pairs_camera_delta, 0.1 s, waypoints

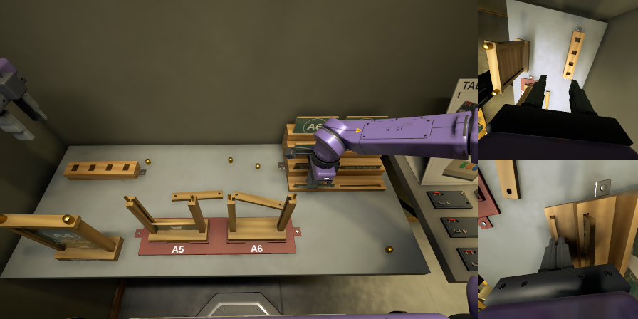R 220 71 711, 0 58 81, -1 -81 58, 5. L -435 -72 487, 0 58 82, -1 -82 58, 46. Head -1 54. Camera 656, 0 -58 -81

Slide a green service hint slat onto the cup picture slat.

R: position x=+0 y=-12 z=-16 rotation rx=+0.3 ry=-0.1 rz=+0.0 grip=-5 | L: position x=+0 y=+0 z=+0 | head pan=+0.2 tilt=+0.0
